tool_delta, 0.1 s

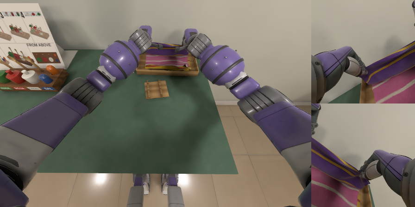R 165 347 587, 2 84 54, 4 -54 84, 0, tips 14 41 125, 22 51 126, 3 50 127, -12 47 122. L -38 341 603, 2 84 53, -4 54 -84, 0, tips 17 -40 125, 18 -53 126, 5 -48 126, -13 -47 122. Base. Head 0 60. Camera 451, 0 87 50, 100 0 0

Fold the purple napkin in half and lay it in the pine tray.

R500489502502500500500t505532485i496481491m502488494r500500500 L499514502499500500501t502468484i501519491m500510494r500499500 B500500500
